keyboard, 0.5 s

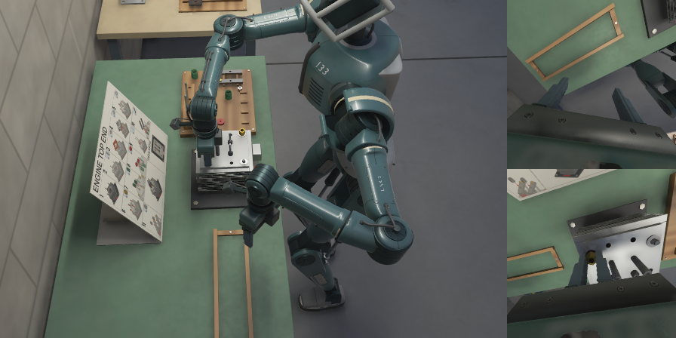R -124 1233 1007, 0 100 0, -4 0 100, 16. L 25 1170 726, 0 100 1, 61 -1 79, 82. Base. Camera 1382, 1 79 62, 100 -1 0

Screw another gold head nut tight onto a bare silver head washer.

R> e63 x7
